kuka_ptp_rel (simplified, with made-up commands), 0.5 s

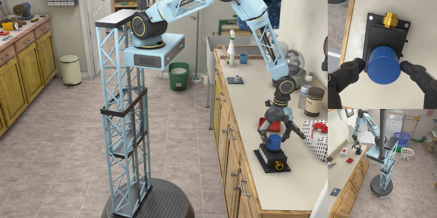R joints 27 58 19 100 144 -28 163, 707 -145 123, -1 0 -100, 84 54 0, 63, tips 0 -44 176, 30 124 157, 0 43 178, -30 124 157. Torso joints 839. Base. Camera 677 -1508 962, -30 83 -47, 94 33 -2

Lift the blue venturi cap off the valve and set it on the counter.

PTP_REL {A1 1.36, A2 0.30, A3 2.09, A4 0.10, A5 -3.22, A6 -0.95, A7 -7.26}
GRIP(49.2)
SET_thumb({thumb_x 0.0, thumb_y 6.9, thumb_z -0.9})
SET_middle({middle_x 0.0, middle_y -8.9, middle_z -1.4})
